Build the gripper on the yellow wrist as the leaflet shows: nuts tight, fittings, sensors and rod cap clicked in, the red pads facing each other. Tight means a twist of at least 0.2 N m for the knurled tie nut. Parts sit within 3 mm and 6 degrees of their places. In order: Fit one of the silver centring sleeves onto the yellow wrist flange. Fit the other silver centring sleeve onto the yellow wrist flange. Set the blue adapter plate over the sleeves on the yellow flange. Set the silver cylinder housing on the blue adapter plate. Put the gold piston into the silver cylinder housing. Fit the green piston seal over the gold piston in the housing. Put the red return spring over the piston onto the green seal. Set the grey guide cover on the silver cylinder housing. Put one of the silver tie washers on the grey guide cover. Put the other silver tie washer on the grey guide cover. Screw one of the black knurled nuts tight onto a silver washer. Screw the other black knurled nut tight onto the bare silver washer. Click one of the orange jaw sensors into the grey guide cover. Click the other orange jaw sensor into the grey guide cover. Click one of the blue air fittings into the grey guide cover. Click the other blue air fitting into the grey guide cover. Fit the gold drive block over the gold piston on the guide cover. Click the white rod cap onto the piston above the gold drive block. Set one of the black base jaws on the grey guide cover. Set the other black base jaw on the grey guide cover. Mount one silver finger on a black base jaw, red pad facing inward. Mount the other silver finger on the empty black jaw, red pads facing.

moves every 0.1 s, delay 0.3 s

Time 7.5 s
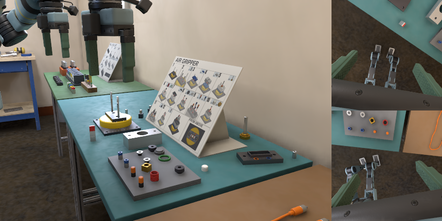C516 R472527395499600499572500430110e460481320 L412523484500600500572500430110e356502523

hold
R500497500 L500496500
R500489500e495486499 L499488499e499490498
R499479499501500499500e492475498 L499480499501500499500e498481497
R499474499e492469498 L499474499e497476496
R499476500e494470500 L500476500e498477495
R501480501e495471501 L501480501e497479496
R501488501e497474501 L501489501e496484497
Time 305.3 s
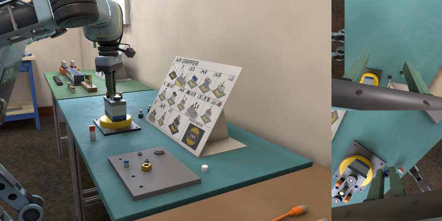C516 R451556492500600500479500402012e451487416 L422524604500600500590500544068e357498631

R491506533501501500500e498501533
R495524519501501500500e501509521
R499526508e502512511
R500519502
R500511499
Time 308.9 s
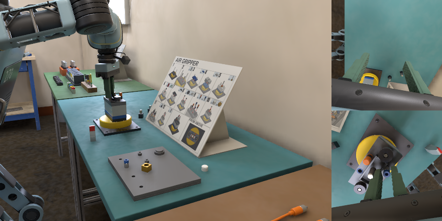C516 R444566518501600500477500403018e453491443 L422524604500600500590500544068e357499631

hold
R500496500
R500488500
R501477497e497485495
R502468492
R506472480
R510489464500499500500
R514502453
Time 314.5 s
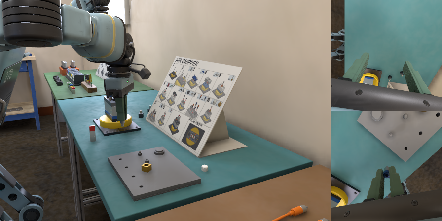C516 R466568459500600500482500402012e442497385 L422524604500600500590500544068e357499631

R490484549501501500500
R490485548501502500500
R490485548e507489545
R490484549500501500500e504488546
R489484550e502492547
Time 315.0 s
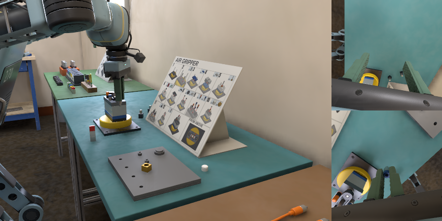C516 R460559486500600500480500402012e450490408 L422524604500600500590500544068e357498631

R489485548500501500500e498492546
R490486548
R490486550501501500500
R490492547
R493509535
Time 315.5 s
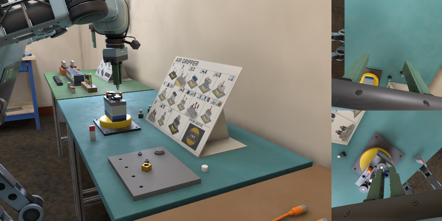C516 R454551512500600499478499403012e452485433 L422524604500600500590500544068e357498631

R497525520e498512520
R499527508500501500500e500511509
R500520501
R500511499
hold
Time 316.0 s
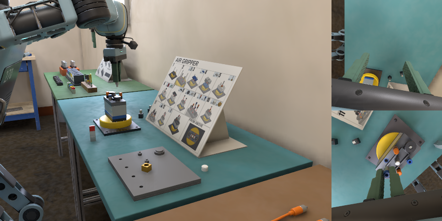C516 R450555531500600500477500403012e449487454 L422524604500600500590500544068e357499631

R500500500
hold
R500501500
R501508500500500499500
R501515500500500498500
R500514500
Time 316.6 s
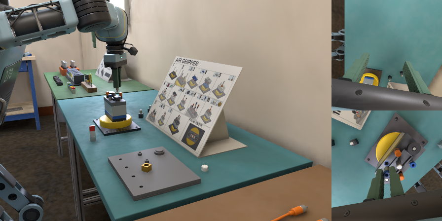C516 R450559531500600500476500403012e449490455 L422524604500600500590500544068e357498631

R500509500
R501505500
hold
R500500500
hold
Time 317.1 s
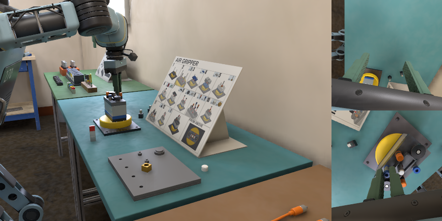C516 R450565531501600500476500403012e450493455 L422524604500600500590500544068e357498631

R500500500
R500503500
R500505500
R500506500
R500505500
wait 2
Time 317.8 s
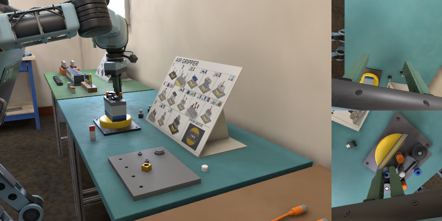C516 R450566531501600500476500403012e450494456 L422524604500600500590500544068e357498631

R500502500
R500500500
R500499500
R500498500
hold
hold
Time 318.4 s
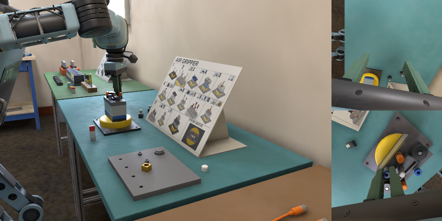C516 R450566531501600500476500403012e450494456 L422524604500600500590500544068e357499631

R500498500500500500515
R500498500500500500506
hold
hold
hold
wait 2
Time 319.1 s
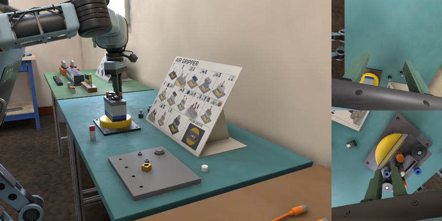C516 R450566531501600500476500403018e450494455 L422524604500600500590500544068e357498631

hold
R500495500
R500486500
R501476496e498483492
R504468489500501500500
R508473476500502500500
R512490461500503500500
R516503451500504500500e508497452
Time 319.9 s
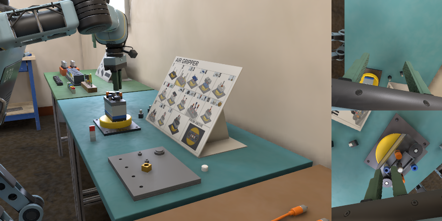C516 R450558530502600500476500403018e450488452 L422524604500600500590500544068e357499631

R517508449500504501500e505500451
R517510449500504501500e503503451
R516510450500504500500e500505453
R517510449500504500500e497506453
R517510449499504500500e494507455
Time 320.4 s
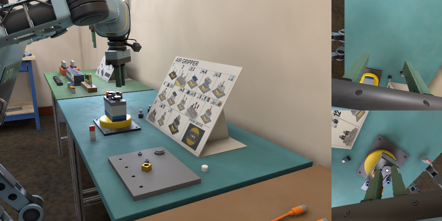C516 R457555509501600500471501404018e452486433 L423524604500600500590500544068e357499631

R517510449499505501500e492508457
R516510449499505501500e489507457
R516510449500505500500e487508459
R516510449500505500500e485509461
R517509449499505500500e484511463
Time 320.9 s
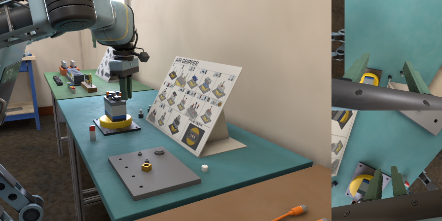C516 R467560482501600500463501407018e450490407 L422524604500600500590500544068e357498631

R517509449499504500500e483509467
R516511449500504500500e482509469
R517509450500504500500
R516511450499504500500
R516513451500504500500
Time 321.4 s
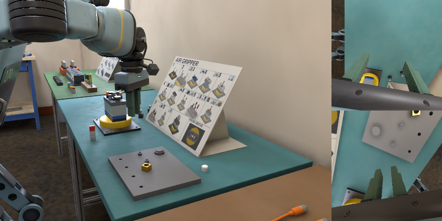C516 R476566454500600500455500411018e442495386 L422524604500600500590500544068e357499631

R513521459500503500500
R509531473499502500500e496510494
R505533486499502500500e501508500
R502526495e503508502
R500515500e502504502
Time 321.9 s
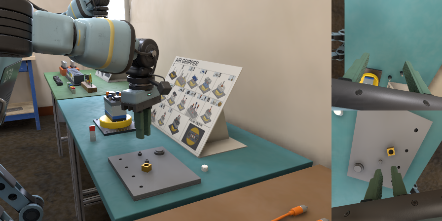C516 R485575426500600501448500414018e433502372 L422524604500600500590500544068e357499631

R499507500
hold
hold
hold
R500500500500500500512
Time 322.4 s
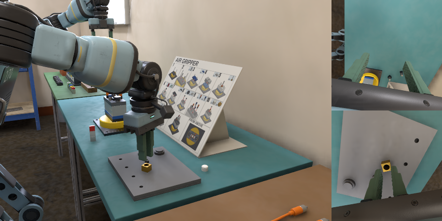C516 R486584424500600500447500415018e433504373 L423523604500600500590500544068e357498631

R500500500
hold
hold
R500504501500499500500
R500512501
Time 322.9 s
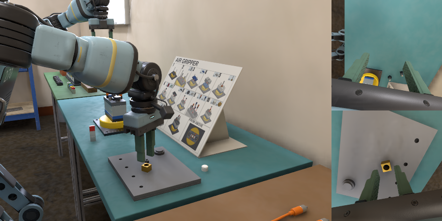C516 R486585424500600500447500415030e433504373 L422524604500600500590500544068e357498631

R500516500500499500500
R500514500
R500509500
hold
hold
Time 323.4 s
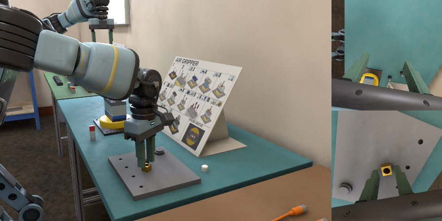C516 R486590425500600500448500414030e435506374 L422524604500600500590500544068e357498631

hold
R501500500500500500470
hold
R500500500
hold
hold
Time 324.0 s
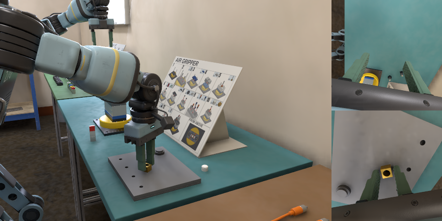C516 R486591424500600500448500414021e435507374 L422524604500600500590500544068e357498631

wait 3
R500495500
R500486500
R498476505500501500500
R495467513500503500500
R491465524500505500500e503484505
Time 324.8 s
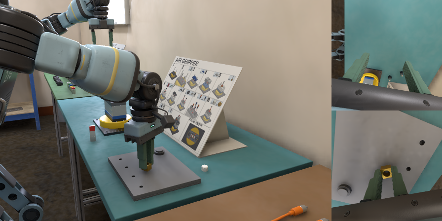C516 R486590424500600500448500414019e435507374 L423524604500600500590500544068e357498631

R486472537500505501500e509485512
R484478545500506501500e513487517
R483481547500507500500e515489521
R482481547500507500500e515488523
R482481548501507500500e516486528
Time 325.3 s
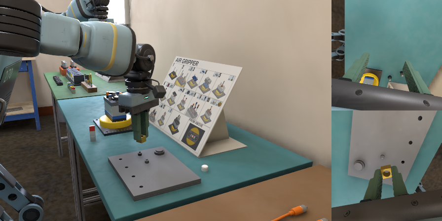C516 R481574437500600500442500418019e435500376 L422524604500600500590500544068e357499631

R483482548501508501500e515484529
R483482547501508501500
R482482546500508500500
R482481547500508500500
R482481547500508500500
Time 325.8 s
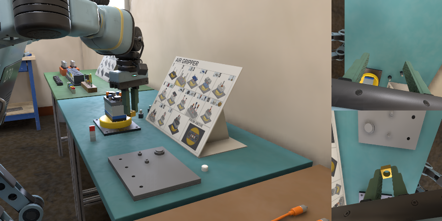C516 R470563465500600500430500429019e445491393 L422524604500600500590500544068e357498631

R483481547501508500500e507483540
R483481547501508500500
R482481547500508500500
R482482547500507501500
R482481547501507500500
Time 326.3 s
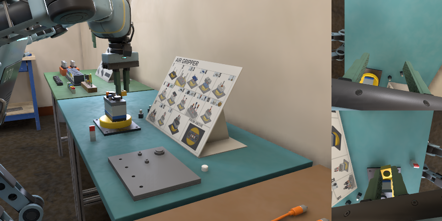C516 R461553488500600500421500439019e450485410 L423524604500600500590500544068e357499631

R482482547501507500500e495487544
R482483547500506500500e492488545
R485495541500505500500e493495538
R490517528500504500500
R495526515501503500500
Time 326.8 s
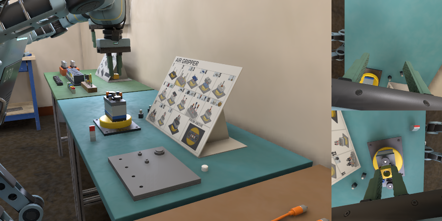C516 R451543514500600500413500451019e450479435 L423524604500600500590500544068e357498631

R498526506
R500515501
hold
hold
hold
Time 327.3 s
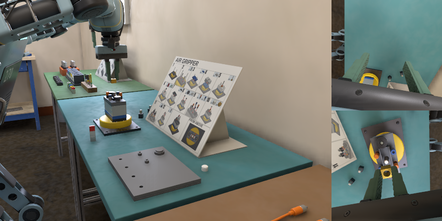C516 R447552525500600500410500456019e449481449 L423524604500600500590500544068e357498631

hold
R501508500
R501516500
R500518500
R500514500
R500510499
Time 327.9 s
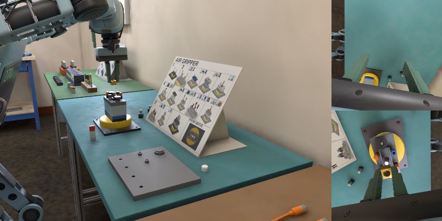C516 R447555525500600500410500456019e449484449 L422524604500600500590500544068e357498631

R500507499
R501503500
hold
R500500500
hold
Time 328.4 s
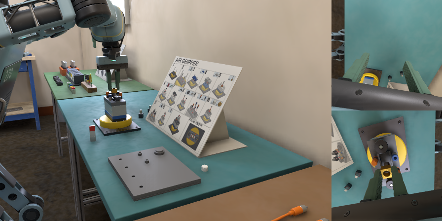C516 R447561525500600500410500456019e450487449 L422524604500600500590500544068e357498631

hold
hold
R500505500
R499510500
R499510499
R500507499e500501502
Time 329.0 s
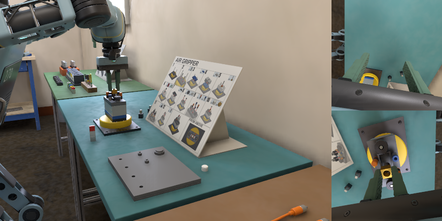C516 R447561525500600500410500456019e450487449 L422524604500600500590500544068e357498631

R501504500e499498502
R500501500e499498502
Re500499499
hold
hold
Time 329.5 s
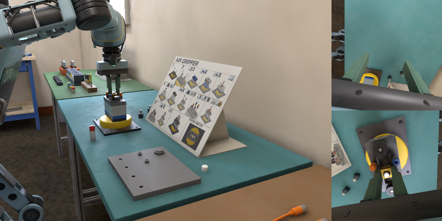C516 R447565525500600500410500456019e450488450 L422524604500600500590500544068e357499631

hold
hold
R500503500
R500506500
hold
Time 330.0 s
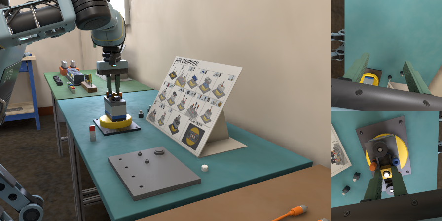C516 R447565524500600500410500456019e450488450 L422524604500600500590500544068e357499631

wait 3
R500501500
hold
hold
R500502500500500500514
R500502500500500500506
hold
R500501500
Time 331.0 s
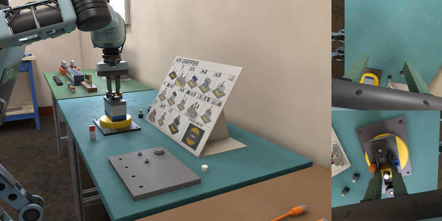C516 R447567524500600500410500456019e451489450 L422524604500600500590500544068e357499631

hold
hold
R500497500
R500489500
R500479500
R500472500
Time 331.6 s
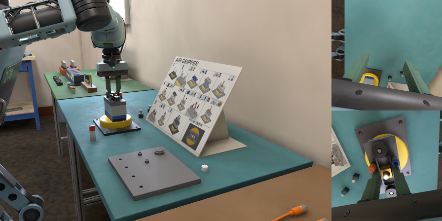C516 R447567524500600500410500456025e451489450 L422524604500600500590500544068e357499631

R500472500
R500477500
R500486500
R500494500
hold
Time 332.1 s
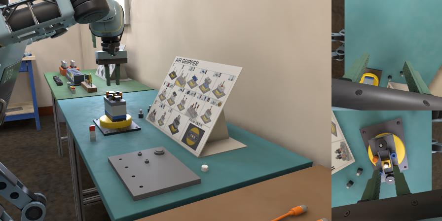C516 R447554524500600500410500456025e450484448 L422524604500600500590500544068e357499631

hold
hold
B502504501
B506512501
B511520502
B514526502
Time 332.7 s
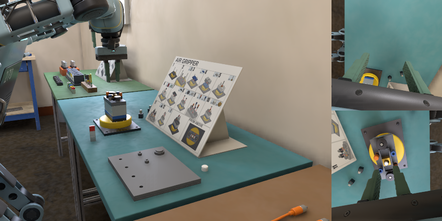C516 R447552524500600500410500456025e449482448 L422524604500600500590500544068e357499631

B515529502
B515530502
B515528503
B512523503
B508516502
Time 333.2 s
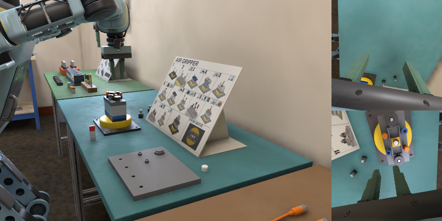C516 R450552541500600500411500455025e453482465 L425524620500600500590500544068e359499647

B504509500
hold
hold
hold
hold
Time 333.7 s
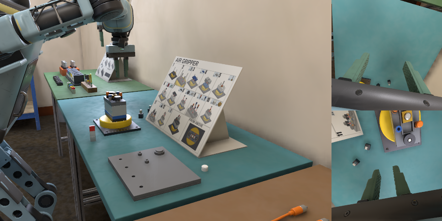C516 R452552551500600500411500455025e454482474 L426524630500600499589500545068e360499656

hold
hold
R500500500
hold
hold
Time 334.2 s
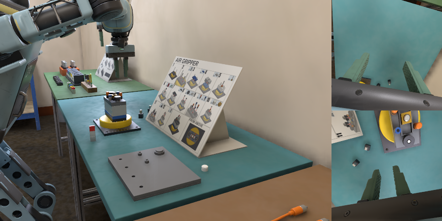C516 R451552550500600500411500455025e454482474 L426524629500600500589500545068e360499656

R506502490500500500505
R514504478
R521507466500499500500
R526509459
R528509455500499500500e504504458
R528509454500498500500e502505459
R528509454e500507459
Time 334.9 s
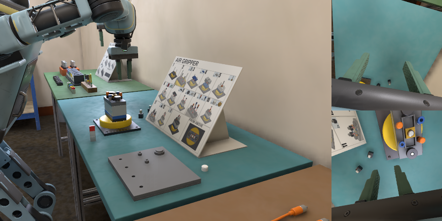C516 R457554542500600500411500454030e456484465 L426524629500600500589500545068e360499656

R528510454499498500500e498507461
R529509455
R529509455500499500500
R528510454500498500500
R528509454e492507469
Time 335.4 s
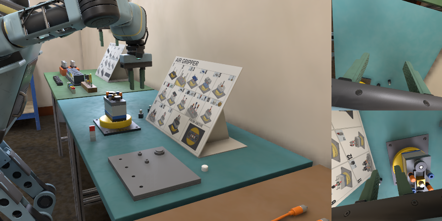C516 R472559517500600500413500451030e457487442 L426524629500600500589500545068e360499656

R528509455499498500500
R529509455499498500500
R528510454500498500500
R528509454500498499500e492507480
R528509454500498499500
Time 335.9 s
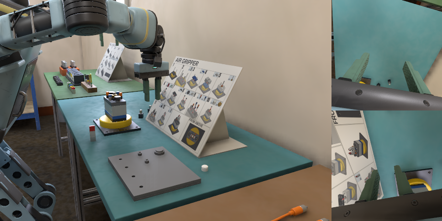C516 R488564492500600500414500448030e454493424 L426524629500600500589500545068e360499656

R528508455500498500500
R527509455499498500500
R528509454
R528510455500499500500e499508497
R528510454500498500500e501507501
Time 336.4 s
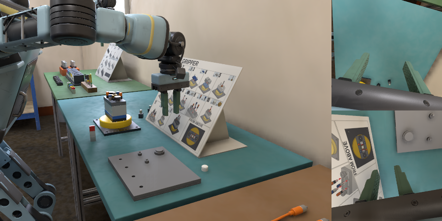C516 R504569467500600501417500445030e450498414 L426524629500600500589500545068e360499656

R528511455499498499500e504509505
R526515458e507513509
R519526469499499499500
R512533482
R506531492
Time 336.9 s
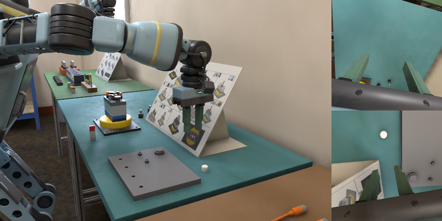C516 R521575440500600500418500442030e451505414 L426524629500600500589500545068e360499656

R502522499
R500511501500500500500
hold
hold
hold
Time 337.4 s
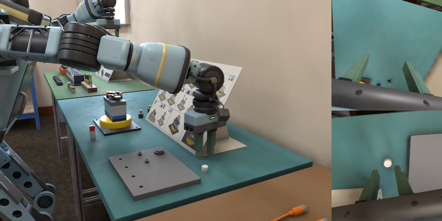C516 R526589433500600500419500441030e453513418 L426524629500600500589500545068e360499656

hold
R500509497500499500500
R501516494
R501517495
R500512498
R500507499
